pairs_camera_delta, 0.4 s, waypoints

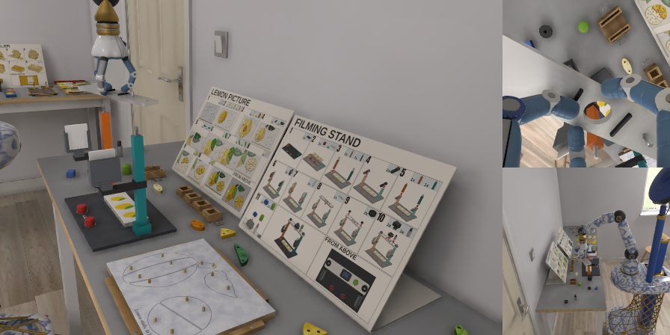R -383 -212 1160, -4 94 34, 82 22 -52, 38, tips 0 -16 131, 32 6 139, -32 5 139. Base. Camera 476, 4 -94 -33

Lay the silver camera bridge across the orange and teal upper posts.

position x=-9 y=+1 z=-139 rotation rx=-1.3 ry=+20.2 rz=+7.4 grip=-15 thumb thumb_x=+0 thumb_y=+0 thumb_z=-1 index index_x=-30 index_y=-4 index_z=-14 middle middle_x=+29 middle_y=-4 middle_z=-13 | base forward=+0 left=+0 turn_left=+0.0
